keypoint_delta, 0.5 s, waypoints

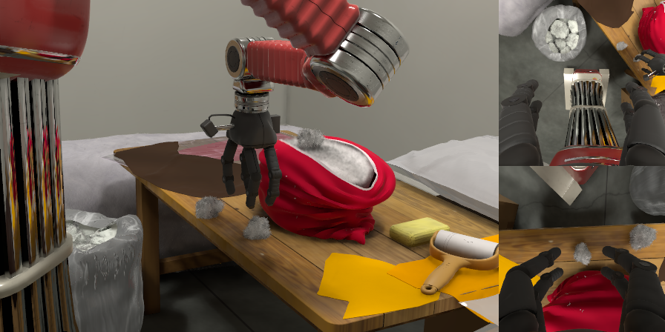R 8 436 1286, 0 100 0, -44 0 90, 62, tips 18 -39 147, 18 39 147, -18 39 147, -18 -39 146. L -318 78 1374, 0 100 0, 95 0 -30, 126, tips 18 74 147, 18 -74 147, -18 -74 147, -18 74 147. Camera 522, 0 29 96, 100 -2 0

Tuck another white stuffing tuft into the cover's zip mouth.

R500538501497501503501501495t500502500i500498500m500498500r500502500 L500500500
